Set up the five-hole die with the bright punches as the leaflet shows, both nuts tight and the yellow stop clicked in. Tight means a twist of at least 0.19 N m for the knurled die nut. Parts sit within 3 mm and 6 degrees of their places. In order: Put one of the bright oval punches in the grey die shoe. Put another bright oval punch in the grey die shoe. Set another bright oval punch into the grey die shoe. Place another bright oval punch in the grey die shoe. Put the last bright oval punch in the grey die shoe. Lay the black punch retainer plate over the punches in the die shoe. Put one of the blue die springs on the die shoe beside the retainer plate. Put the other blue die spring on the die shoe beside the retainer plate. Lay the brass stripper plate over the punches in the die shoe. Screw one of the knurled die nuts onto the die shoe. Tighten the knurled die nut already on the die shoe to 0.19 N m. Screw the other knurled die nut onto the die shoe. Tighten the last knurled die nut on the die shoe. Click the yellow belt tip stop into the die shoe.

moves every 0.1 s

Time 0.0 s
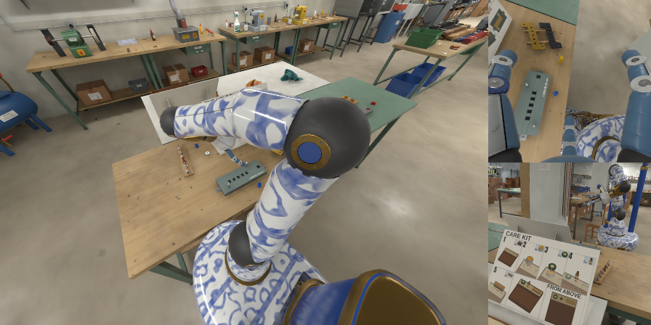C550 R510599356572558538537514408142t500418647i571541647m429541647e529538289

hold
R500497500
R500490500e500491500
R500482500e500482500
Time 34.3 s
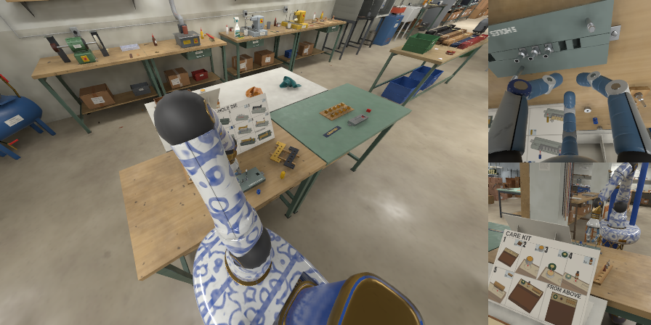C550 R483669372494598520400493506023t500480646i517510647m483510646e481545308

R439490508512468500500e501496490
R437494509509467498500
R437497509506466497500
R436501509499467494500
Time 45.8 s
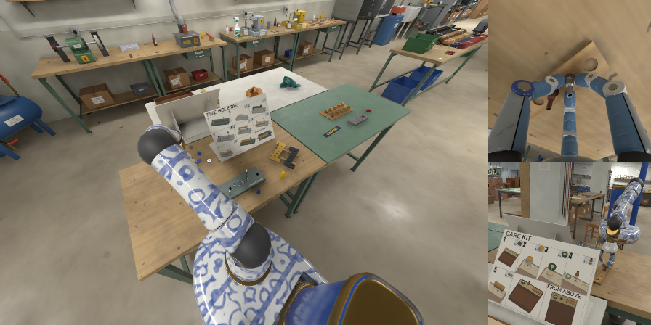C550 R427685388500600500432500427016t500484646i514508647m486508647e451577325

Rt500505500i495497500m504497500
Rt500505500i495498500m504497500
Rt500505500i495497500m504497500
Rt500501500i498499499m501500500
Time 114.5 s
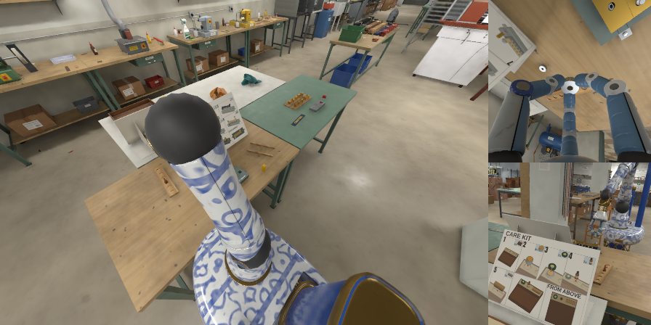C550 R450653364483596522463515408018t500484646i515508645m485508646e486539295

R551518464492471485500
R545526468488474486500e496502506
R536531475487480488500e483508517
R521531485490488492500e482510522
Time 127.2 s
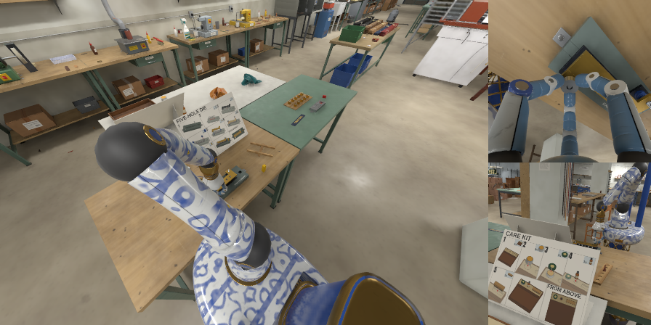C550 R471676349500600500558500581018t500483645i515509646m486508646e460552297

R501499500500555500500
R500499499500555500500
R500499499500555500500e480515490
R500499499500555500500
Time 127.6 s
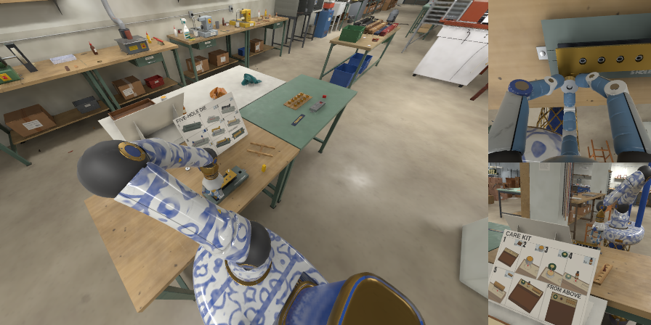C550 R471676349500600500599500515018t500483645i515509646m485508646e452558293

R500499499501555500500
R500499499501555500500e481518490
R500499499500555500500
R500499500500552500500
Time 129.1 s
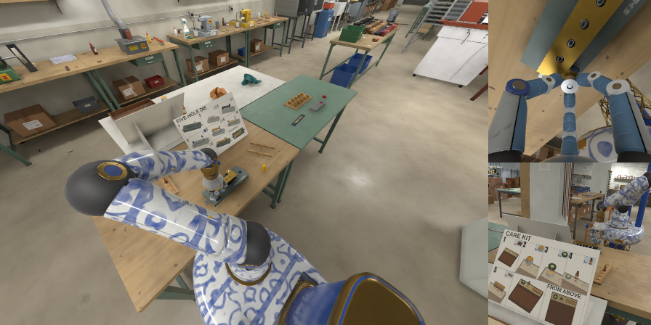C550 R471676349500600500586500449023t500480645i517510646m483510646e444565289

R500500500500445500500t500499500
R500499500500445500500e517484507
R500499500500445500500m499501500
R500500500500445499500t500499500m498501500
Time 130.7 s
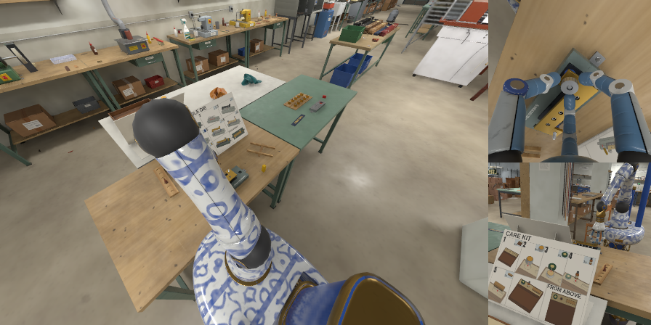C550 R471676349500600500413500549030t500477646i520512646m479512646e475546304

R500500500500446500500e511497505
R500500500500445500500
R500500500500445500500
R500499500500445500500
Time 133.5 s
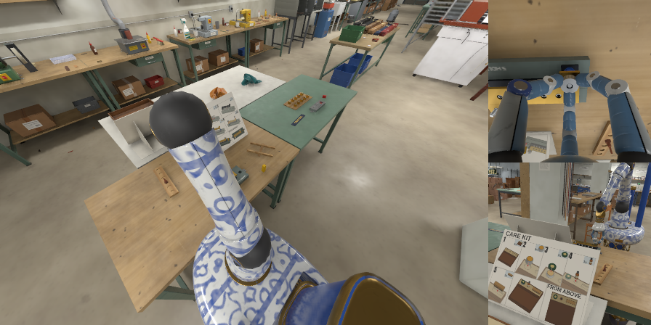C550 R471676350500600500404500473018t500482645i516508645m487507645e479545307

R500499499500554500500m517491490
R500499499500555500500
R500499499500555500500e484504491
R499499499500554500500
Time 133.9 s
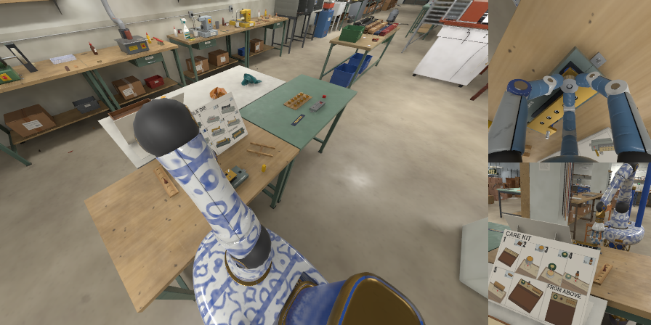C550 R471677350500600500418500557018t500482645i516508645m487507646e474546304

R499499499500554500500i482491490m518492489
R499499499500555500500
R498499499500555500500
R498499499500554500500e481508489
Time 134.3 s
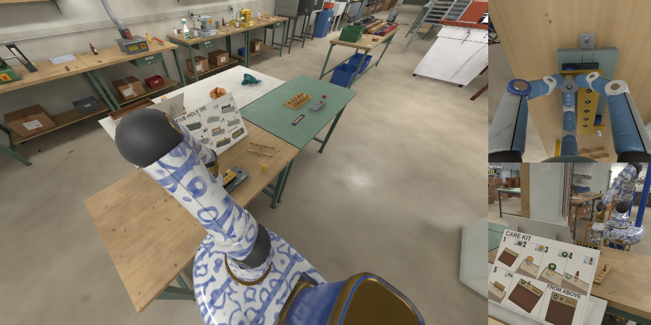C550 R471677350501600500483500598018t500482645i515509645m486507646e467549301

R498498499500554501500
R498499499500555501500m520492489
R498499500500555500500i484490490m521492488e479511489
R497498500500554500500
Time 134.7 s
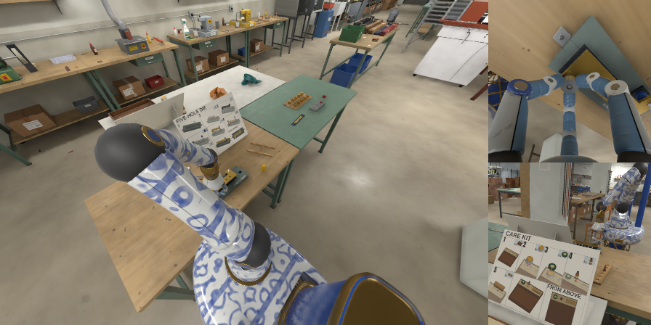C550 R471677349500600499549500587018t500482645i515509645m486507646e459553297

R497498500501554500500
R498499501501555500500e480514488
R498499501500554500500
R498498501500554501500e480517490
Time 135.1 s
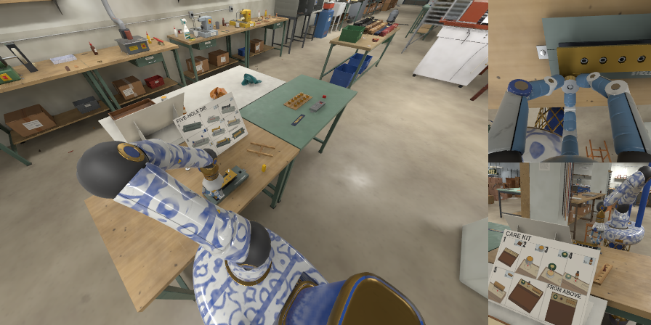C550 R471677349500600499598500518018t500483645i515510646m487509646e451558293

R499498502501554501500t500511495i483488490
R499498502501555500500
R499498502500555500500
R500499502500551500500e485517493
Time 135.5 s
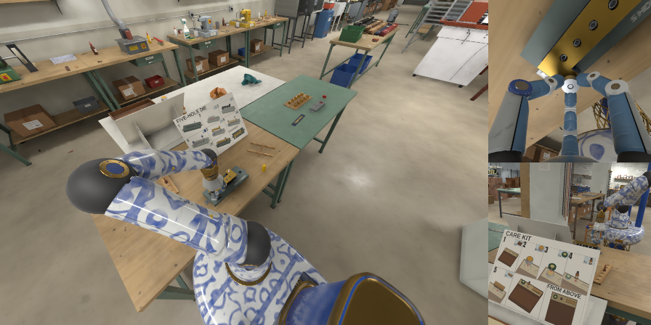C550 R471676349500600500582500443018t500483645i516509646m487509646e444565290

R500498502500533500500i481489489
hold
R501499502500502500500
hold
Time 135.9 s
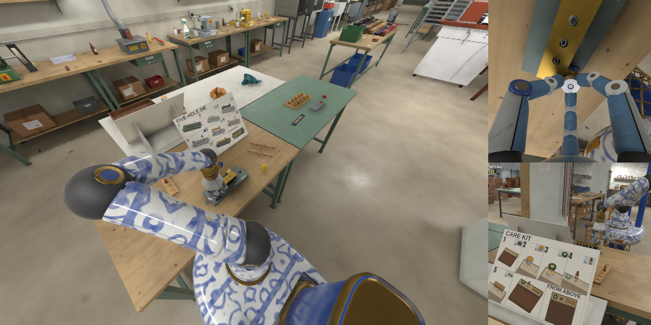C550 R471676349500600500569500427018t500483645i516509646m488509646e441568289

Rt500508496i485491492m515492492
Rt500503499i495497498m505497498
Rt500499500i501500500m499500500
R501499501500498500500t500499500i501501500m499501500
R501499501500495500500t500498500i502500500m499500499
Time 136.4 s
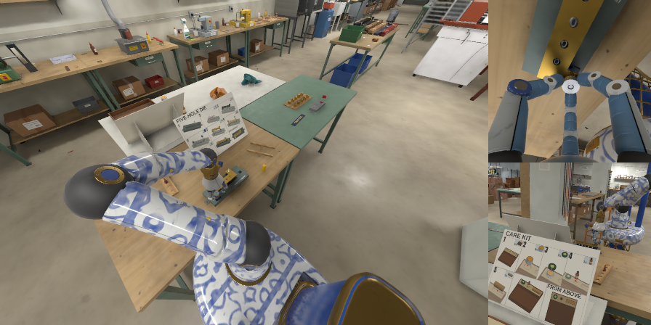C550 R471676349500600500570500428022t500482645i518511647m484511647e442568288

R501500500500478500500t500498500i502501500m500500499
R500500500500459500500t500498500m500500499
R500499500500448500500t500499500e513485506
R500499500500446499500m501501499
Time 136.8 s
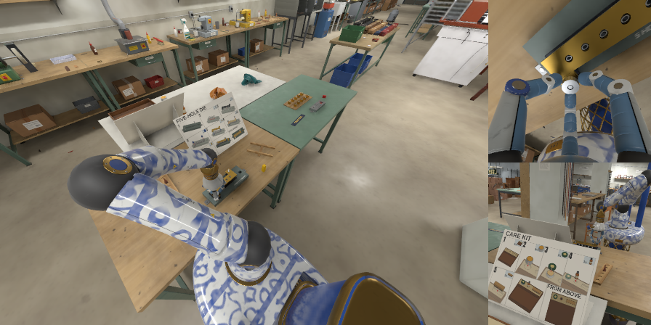C550 R471676349500600500598500478026t500480645i519511647m483511646e445564290

R500500500500446499500
R501500500500446500500
R501500500500446500500
R500500500500446500500e518486508
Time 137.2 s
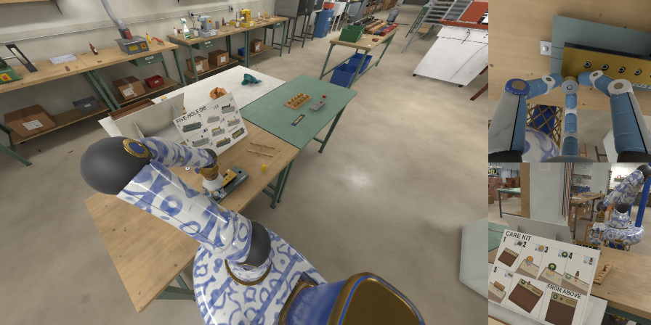C550 R471676349500600500585500553026t500480645i519511647m484512646e453557294

R500499500500446500500t500499501m497500501
R500499500500446500500
R500499500500446500500m497500501
R500500500499446500500t500499500i501500500m498500500
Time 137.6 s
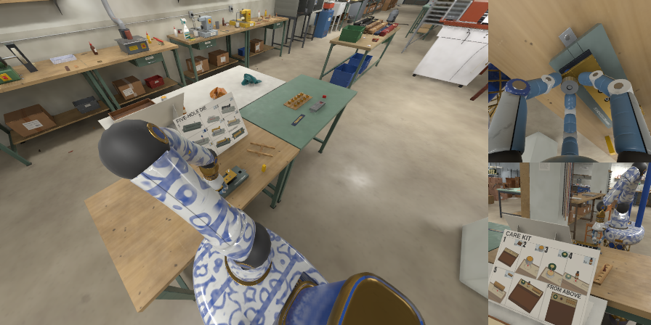C550 R471676349500600500532500595028t500479646i519511647m481512647e462551298

R500500500499446499500t500498500e516492509
R500500500500446500500
R499500500500446500500
R500499500500446500500e515494507
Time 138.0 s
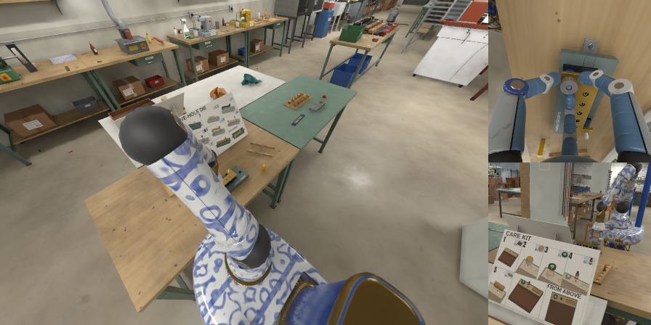C550 R471676349500600500448500585030t500477646i520511647m480512646e469548302

R500499500500446500500
R500500499500446500500
R501500500500446500500
R500500500500446500500
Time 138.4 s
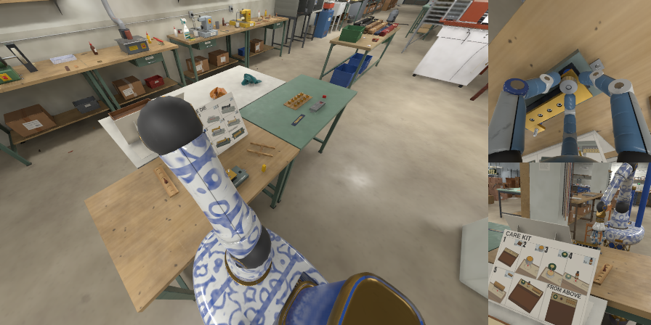C550 R471676349500600500403500523030t500477646i520511647m480512646e476545305

R500500500500446500500e511498506
R500499500500446500500
R500499500500446500500
R500500500500446500500
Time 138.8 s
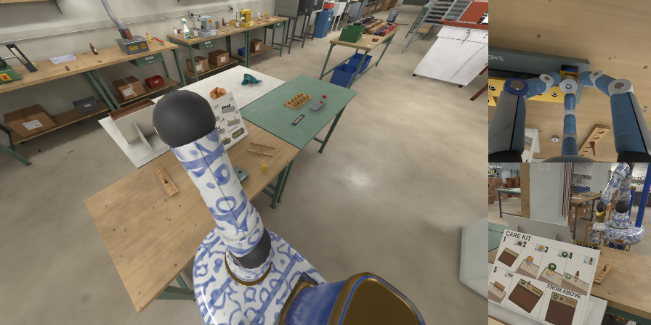C550 R471676349500600500414500448030t500477646i520511647m480512646e481544307

R500500500500446500500
R500500500500446500500
R500500500500446500500
R500500500500450500500
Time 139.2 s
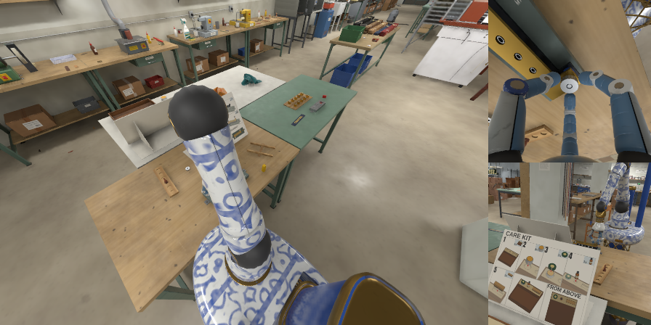C550 R471676349500600500476500403030t500477646i520511647m480512646e486544310

R500499500500468500500
Re499500499
R500500499500498500500
hold
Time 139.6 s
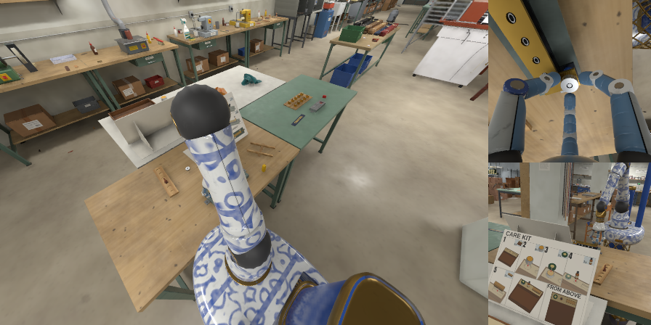C550 R471676349500600500495500400030t500477646i520511647m480512646e487544311

R500500500
Rt500502500i497499500m502498500
R500500501500501500500t500504500i495498500m504497500
Rt500504500
R500501501500501500500t500504500i495497500m504498500
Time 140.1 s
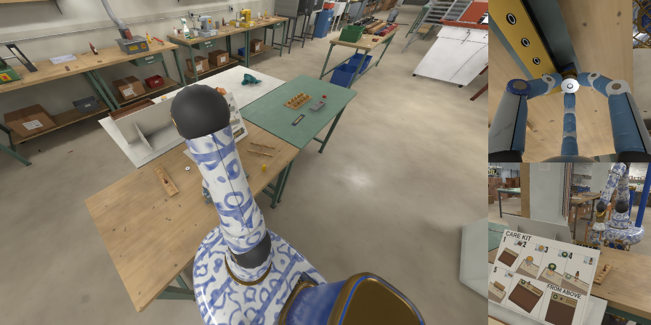C550 R471676349500600500494500400024t500480646i517510647m483510646e487544311

R500501501t500504500i500499499m504498500
R500501501500501500500t500499500i500500499m504498500
R500501501500504500500t500501500i498498499m500499500
R500500501500523500500t500506497i489493496m507496496
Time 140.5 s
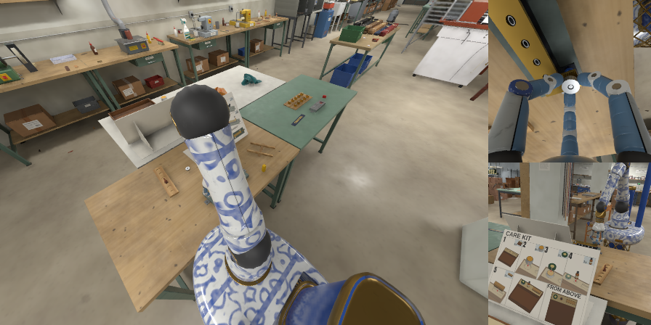C550 R471677350500600500492500400022t500481647i518511647m485509647e486544311

R500500500500543500500t500512495i483490492m514492492
R500500500500554500500t500516492i477487487m520488487
R500500500500557500500m519489488
R500500500500558500500
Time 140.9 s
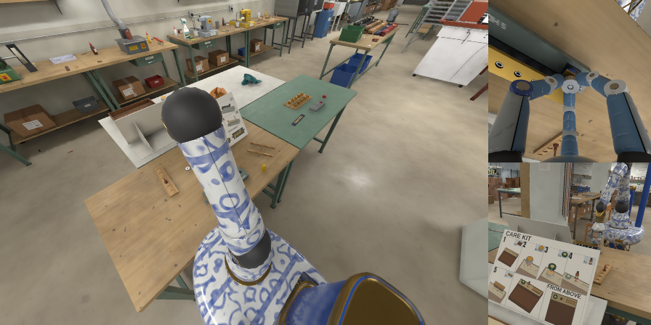C550 R471677350500600500429500429018t500483646i517507647m487507646e483544309

R500500500500558500500i476491487e484502492
R499500499500558500500i475494487
R499500499500558500500
R499500500500558500500
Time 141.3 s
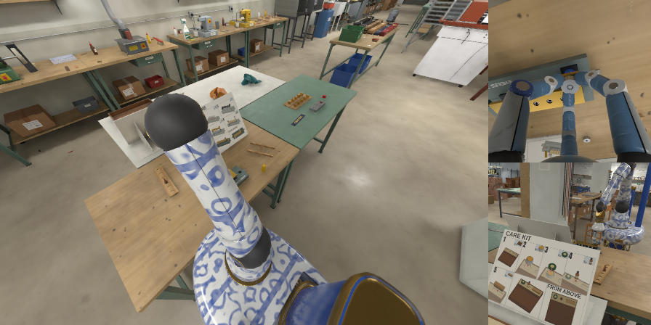C550 R471677350500600500400500505017t500483646i516506646m486506646e477545306

R499499500500558500500
R499499500500558500500i477494488m520492489
R499499500500558500500e480506489
R499499500500558500500
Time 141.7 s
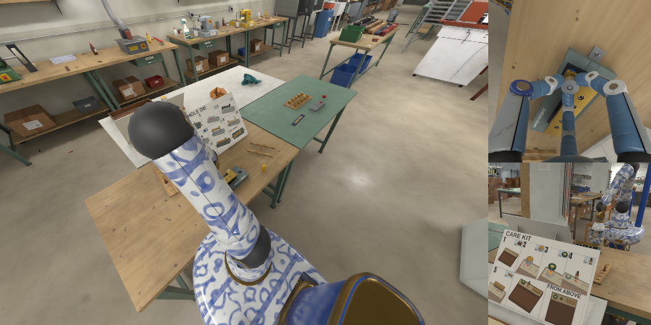C550 R471677349500600500437500578017t500483646i515508646m485506646e470547303

R498499501500558499500
R499499501500558500500
R499499501501558500500m522494488
R499499501501558500500e479511488
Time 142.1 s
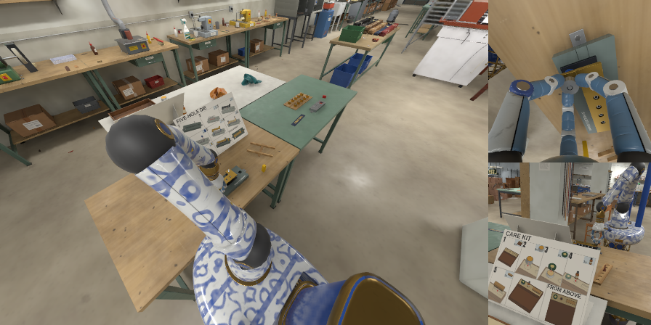C550 R471677349500600500515500599017t500483646i515508646m484506646e462551299

R499499501500558500500
R499499501500558500500
R500499501500558500500e479515489
R500499501501558500500
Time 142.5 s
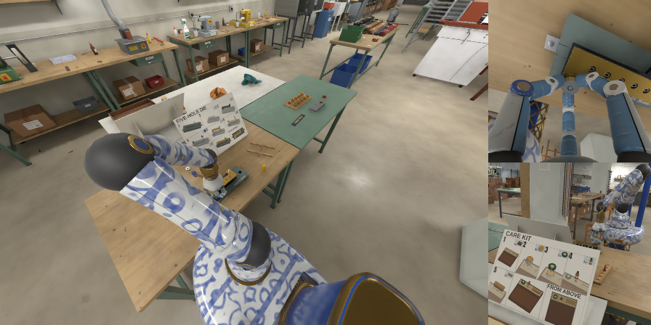C550 R471677349500600500583500555017t500484646i515509646m484507647e453557295

R500499501501557500500
R501499501500557500500e481518491
R501499501500558500500i478491487m523494487
R501499500500558500500
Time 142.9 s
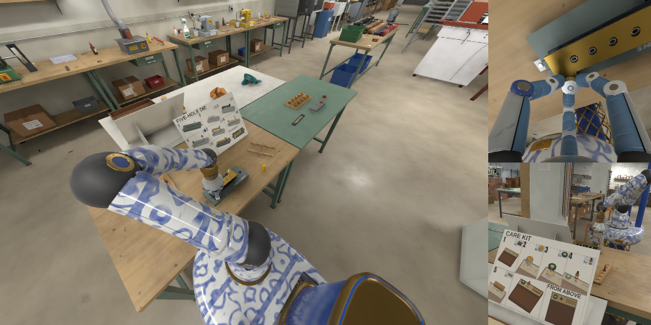C550 R471677349500600500597500476017t500484646i515509647m485508646e446564291

R501499500500554501500e484517493
R501499500500535500500
R501499500500514500500t499513494i475493487m522491487
Rt500510495i478495489m519492489
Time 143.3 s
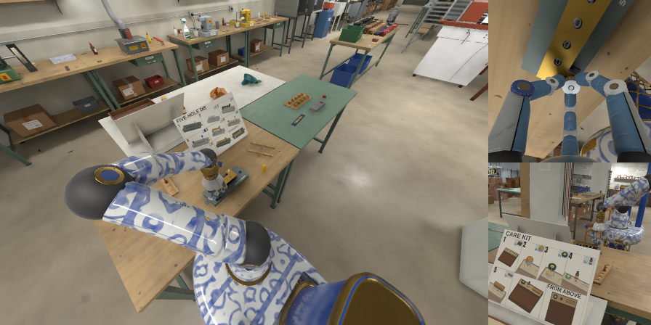C550 R471677349500600500572500431018t500485646i516508647m486509646e441569289

Rt500508496i480496490m516493491
Rt500507497i485495493m513494494
Rt500503499i494498498m505498498
Rt500500499i501500500m500501500
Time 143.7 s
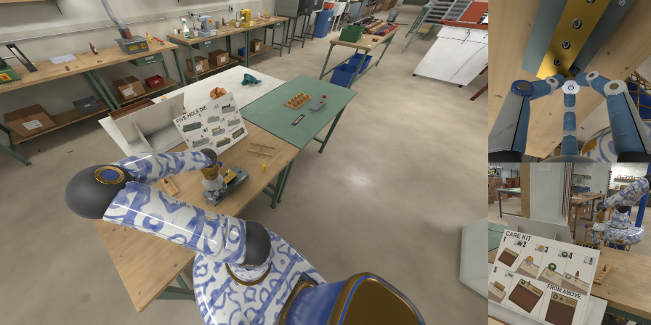C550 R471677349500600500572500431019t500483646i517508647m485509647e441569289

Rt500499500m500501500
R501500499500495500500t500499500i502501500m499502500
R501500499500477500500t500498500i502501500
R501500500500457500500t500496499i504502499m497503499
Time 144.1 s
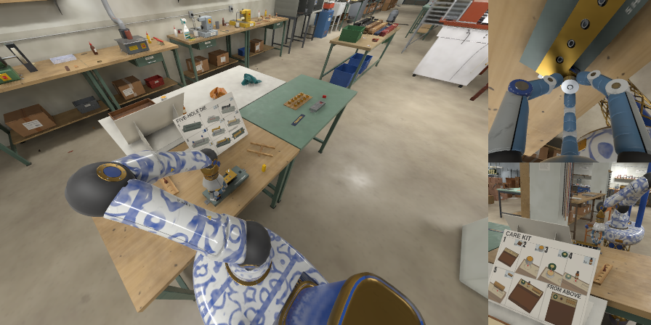C550 R471677349500600500585500448024t500481646i519509647m483510647e442567289

R500500501500445500500
R500499500500442500500t500498500i502501500m497503500e516483507
R500499500500442500500i500501500m498501500
R500500500500443500500t500499501
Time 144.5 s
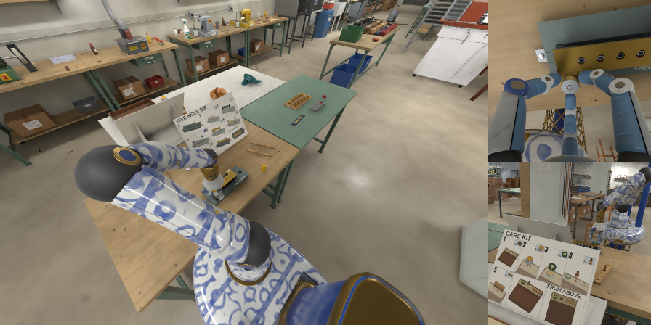C550 R471677349500600500596500527030t500478646i521511646m480513646e449560293

R500500500500443500500i499501500m499499500
R500499500500442500500
R500499500500442500500t500499500e519487508
R500500500500442500500
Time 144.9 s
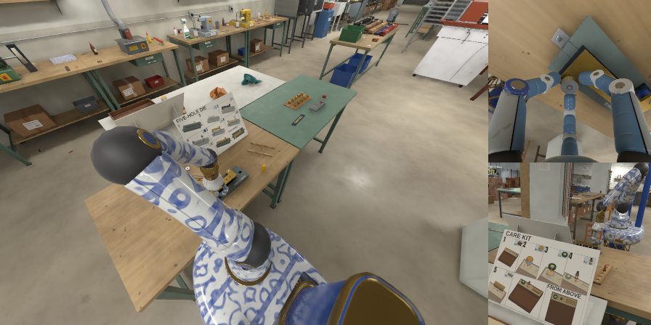C550 R471677349500600500545500590031t500477647i521512646m480512646e458553296

R500500500500442500500
R500499500500443500500
R500499500500443500500
R500500500500442500500e516493509
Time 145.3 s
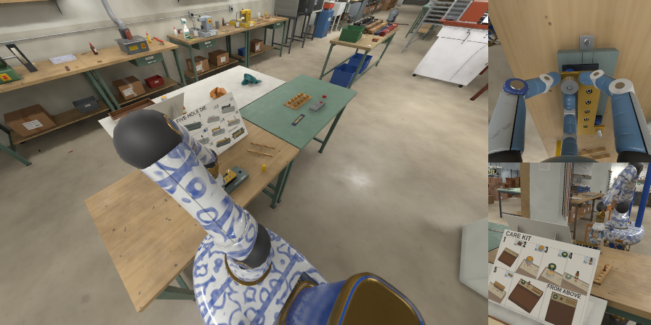C550 R471677349500600500464500593031t500477646i520512646m480512646e467549301

R500500500500442500500
R500500500500443500500
R500500500500443500500
R500500500500443500500
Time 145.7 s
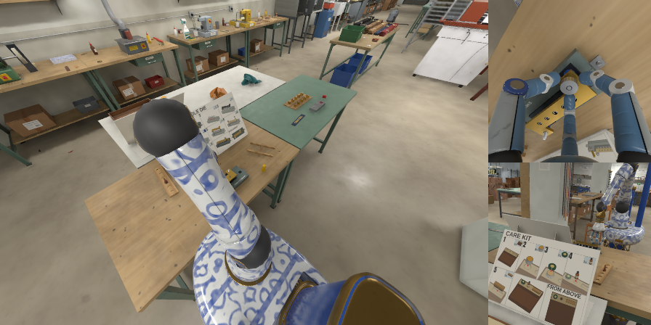C550 R471677349500600500407500536031t500477646i520512646m480512646e474546304

R500499500500442499500
R500499500500442499500e511497506
R499500500500443500500
R500500500500443500500
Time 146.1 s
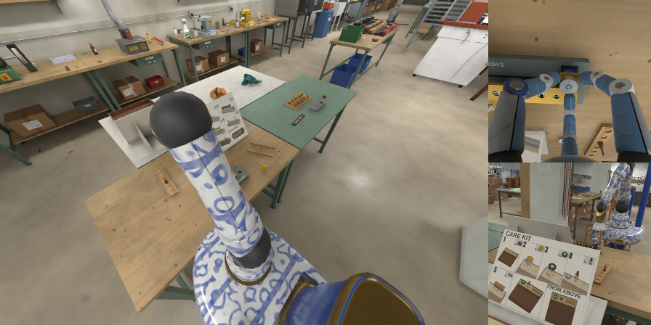C550 R471677349500600500406500465031t500477646i520512646m480512646e479545307

R500500500500443500500
R500500499500446500500
R500500500500466500500
R500499500500487500500
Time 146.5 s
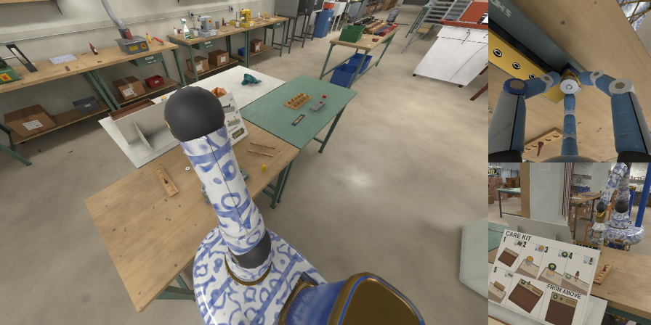C550 R471677349500600500453500412031t500477646i520512646m480512646e484544310

hold
hold
Rt500503500i498499500m502499500
R501500500t500505500i496498500m504498500
hold
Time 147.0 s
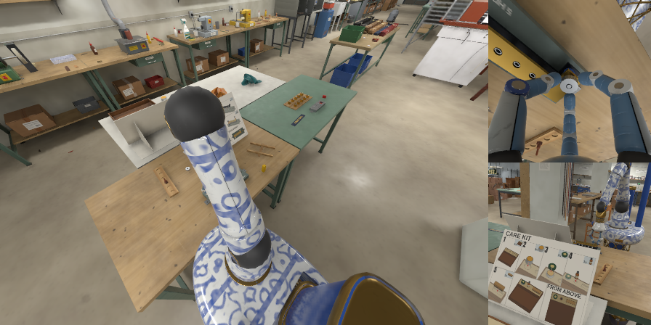C550 R471677349500600500453500412027t500479647i519511646m481511646e485544310

R501499500500501500500t500505500i496498500m504498500
Rt500499500i496498500m504498500
R500499500500505500500t500499500i496498500m504498500
R500499500500523500500t500502499i499499499m501499499e493501495
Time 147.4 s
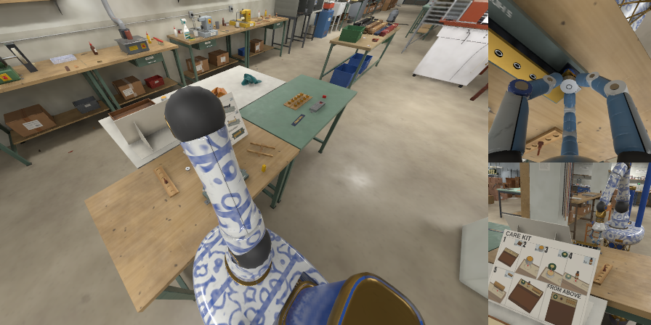C550 R471677349500600500450500413022t500480647i516509647m484510647e485544310

R500500501500542500500t500513495i487492493m513492493
R500500501500554500500t500523489i475486483m525485483
R501500500500557500500t500528483i468483474m531481475
R500500499500557500500t500527484m530482476e485503493
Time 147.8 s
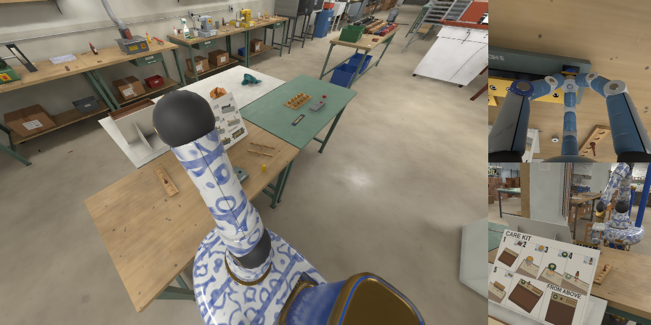C550 R471676349500600500406500466017t500483646i515508646m486509646e480545307

R500500499500557500500i468482475
R500499499500557500500t500525485m531484477
R500499499500558500500
R500500500500558500500e482506491
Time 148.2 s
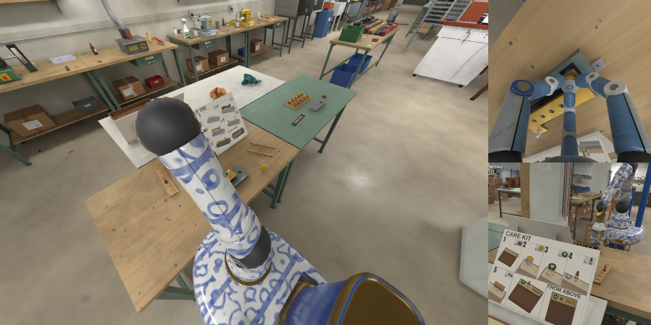C550 R471677349500600500411500546017t500484646i514509646m486508646e474546304

R500500500500557500500
R499499500500557500500
R500500500500557501500e482508490
R500500500500557500500
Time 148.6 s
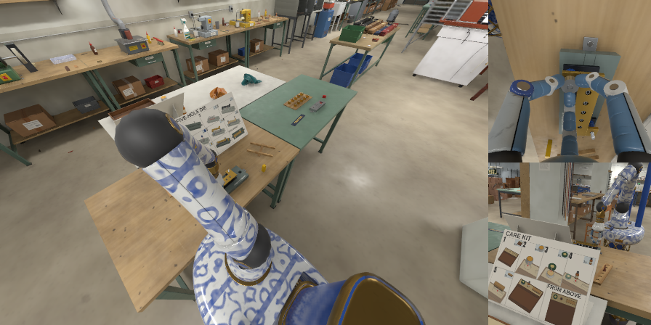C550 R471677349500600500473500596017t500484646i515508646m486508646e466549301

R499500500500558500500
R499500500501558500500m531485477
R500500500501557500500
R500500500500557500500e478514490
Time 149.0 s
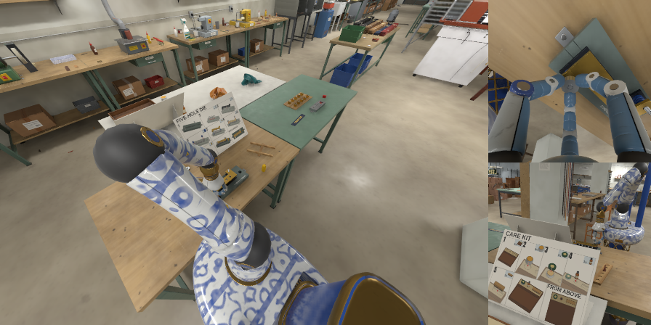C550 R471676349500600500553500585017t500484646i515508646m486509646e458553297

R500500500500557500500i469483477
R500500501500557500500
R500500501500557500500e479517491
R500500501501558500500i468483475
